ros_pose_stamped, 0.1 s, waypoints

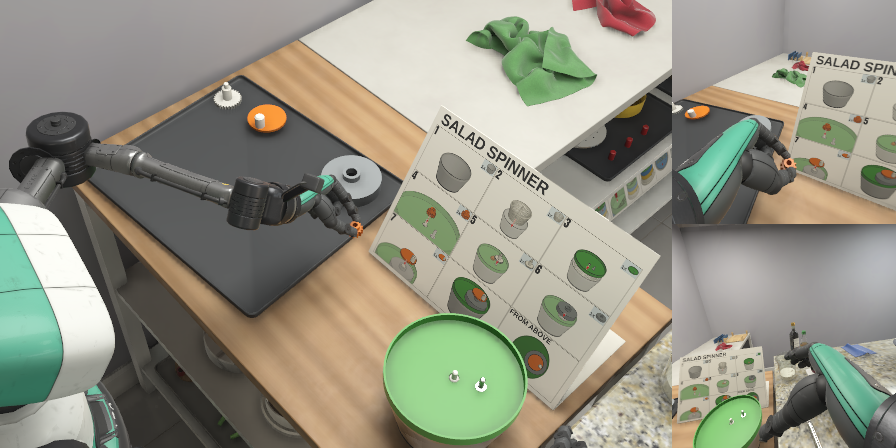R 481 -305 1242, 38 69 -62, 92 -20 34, 96, tips 15 -12 123, 21 106 124, 4 106 125, -13 107 122, -28 104 102. L 571 224 1019, 53 -37 -76, -61 -79 -4, 5, tips 16 -32 124, 16 -58 126, 6 -44 66, -10 -42 59, -21 -41 53. Base. Camera 149 -546 2035, 30 58 -76, 90 -44 1
right_pose: {position: {x: 0.4811, y: -0.3052, z: 1.2422}, orientation: {x: -0.651, y: -0.620, z: -0.417, w: 0.133}}
right_gripper: {position: 0.0960}
right_thumb: {thumb_x: 0.0150, thumb_y: -0.0120, thumb_z: 0.1231}
right_index: {index_x: 0.0211, index_y: 0.1056, index_z: 0.1242}
right_middle: {middle_x: 0.0039, middle_y: 0.1063, middle_z: 0.1253}
right_ring: {ring_x: -0.0125, ring_y: 0.1067, ring_z: 0.1216}
right_little: {little_x: -0.0281, little_y: 0.1044, little_z: 0.1022}
left_pose: {position: {x: 0.5706, y: 0.2239, z: 1.0187}, orientation: {x: 0.886, y: -0.311, z: 0.331, w: 0.093}}
left_gripper: {position: 0.0049}
left_thumb: {thumb_x: 0.0155, thumb_y: -0.0315, thumb_z: 0.1244}
left_index: {index_x: 0.0162, index_y: -0.0585, index_z: 0.1262}
left_middle: {middle_x: 0.0063, middle_y: -0.0443, middle_z: 0.0663}
left_ring: {ring_x: -0.0101, ring_y: -0.0416, ring_z: 0.0586}
left_little: {little_x: -0.0214, little_y: -0.0405, little_z: 0.0533}
base: {forward: 0.0000, left: 0.0000, turn_left: 0.000}

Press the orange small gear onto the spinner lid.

right_pose: {position: {x: 0.4809, y: -0.3053, z: 1.2422}, orientation: {x: -0.651, y: -0.620, z: -0.417, w: 0.133}}
left_pose: {position: {x: 0.5566, y: 0.1489, z: 1.0328}, orientation: {x: 0.864, y: -0.366, z: 0.324, w: 0.117}}
left_gripper: {position: 0.0000}
left_thumb: {thumb_x: 0.0161, thumb_y: -0.0368, thumb_z: 0.1233}
left_index: {index_x: 0.0168, index_y: -0.0540, index_z: 0.1248}
left_middle: {middle_x: 0.0063, middle_y: -0.0444, middle_z: 0.0663}
left_ring: {ring_x: -0.0102, ring_y: -0.0415, ring_z: 0.0585}
left_little: {little_x: -0.0207, little_y: -0.0401, little_z: 0.0547}
base: {forward: -0.0002, left: -0.0008, turn_left: 0.000}
